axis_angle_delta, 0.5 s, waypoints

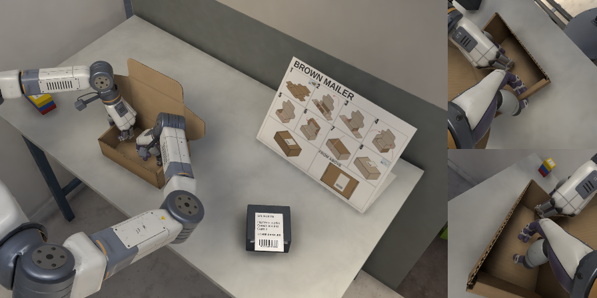R 564 62 20, 1 -10 -99, -5 99 -10, 36, tips 15 21 125, 24 72 125, 6 72 125, -10 40 66, -21 39 59. L 559 212 48, -1 38 -93, -4 93 38, 11, tips 15 -38 122, 23 -64 123, 6 -64 123, -9 -40 60, -21 -40 55. Base. Camera -1 -675 1219, 48 38 -79, 63 -78 0

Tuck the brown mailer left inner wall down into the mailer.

right position: 0.1 -0.4 -1.9; rotation: -0.98 0.06 -0.16 2.1; gripper: 4.7; thumb: 0.0 0.0 0.0; index: 0.1 2.3 0.1; middle: 0.0 0.1 0.1; ring: 0.0 0.0 0.0; little: 0.0 0.0 0.0
left position: 0.3 -0.3 -0.2; rotation: -0.01 0.94 -0.33 0.3; gripper: 0.0; thumb: 0.2 -2.4 -1.1; index: -0.1 0.7 -0.2; middle: 0.0 1.0 -0.3; ring: -0.1 -0.1 -0.3; little: 0.0 -0.1 -0.3
base: 0.0 0.0 0.0
